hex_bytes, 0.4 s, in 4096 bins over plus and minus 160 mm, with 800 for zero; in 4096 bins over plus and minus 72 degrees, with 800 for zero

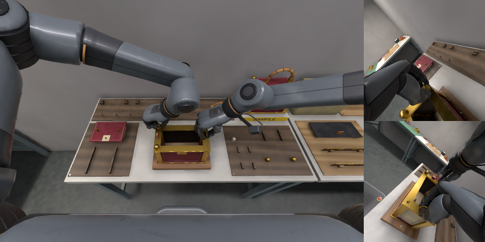R 88 479 272, -1 100 0, -100 -1 0, 0, tips 16 37 123, 24 54 125, 6 52 123, -14 42 57. L -88 476 315, 0 100 0, 97 0 -25, 10, tips 18 -33 123, 25 -61 124, 6 -59 124, -13 -40 61. Base. Head 0 55. Camera 1404, 0 82 57, 100 0 0

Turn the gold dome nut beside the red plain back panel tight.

800800800800800800FF68008008008008008008008008008008008007EC7F87F67F9800CC1FFF7F68488227FF7D681C8007E78107FF7F37E1800800800800800
